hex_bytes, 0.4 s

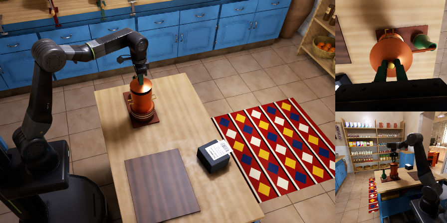R -118 946 1029, 0 100 0, -30 0 95, 19. Base. Camera 1212, 1 75 66, 100 -2 0

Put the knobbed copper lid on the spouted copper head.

8027F98AF7DF816800FF3800800800
